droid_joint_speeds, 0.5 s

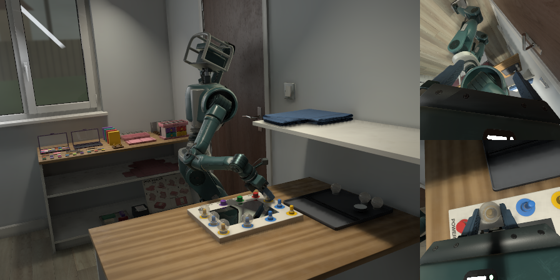R joints -37 24 71 94 -99 86 -72, 168 -596 50, 61 16 -77, 28 -96 2, 43. L joints 153 -6 76 125 20 104 126, 101 364 416, 14 -57 -81, 84 -37 40, 110. Torso joints 382. Base. Camera -270 -2020 618, 14 97 -21, 99 -15 -6

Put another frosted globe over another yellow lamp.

[0.00, -0.01, -0.01, 0.00, -0.02, -0.01, 0.00, 0.72, 0.00, 0.00, 0.00, 0.00, 0.00, 0.00, 0.00, 0.00, -0.001, 0.000, 0.000, 0.000]
